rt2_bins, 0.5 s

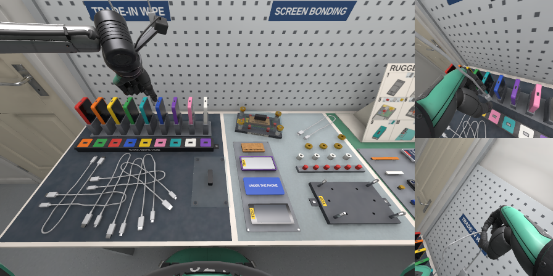R 550 157 540, 43 38 -82, 62 54 57, 0, tips 17 40 107, 19 53 108, 6 45 65, -10 42 57, -22 41 52. L 537 180 225, 20 -20 -96, -69 -72 1, 17, tips 15 -24 124, 15 -69 125, 6 -43 74, -10 -40 66, -22 -39 60. Base. Head 0 43. Camera 118 0 488, 67 0 -74, 0 -100 0

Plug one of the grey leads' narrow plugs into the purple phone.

0 128 128 128 128 128 128 254 128 128 128 128 128 128 128 128 128 128 128 128 128 128 128 130 127 129 128 128 128 226 128 128 129 128 128 129 128 128 128 128 128 128 128 128 128 128 128 128 128 128
